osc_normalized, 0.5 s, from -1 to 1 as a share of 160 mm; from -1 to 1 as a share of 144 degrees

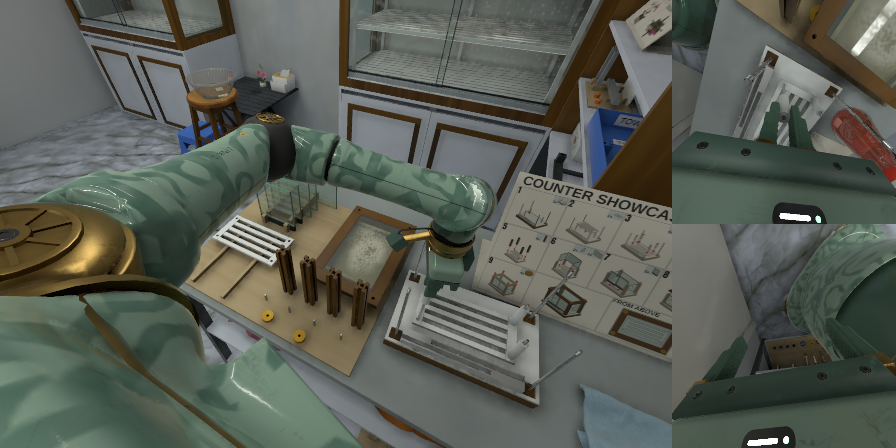R -9 -254 641, 1 0 -100, -32 95 -1, 110. L 445 152 1027, 0 0 -100, 84 54 0, 14. Base. Camera 86 57 1518, 51 49 -71, 69 -72 0

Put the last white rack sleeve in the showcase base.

[0.000, 0.000, 0.000, 0.000, 0.000, 0.000, -1.00, 0.004, 0.001, -0.246, 0.000, 0.000, 0.000, 0.82, 0.000, 0.000, 0.000]
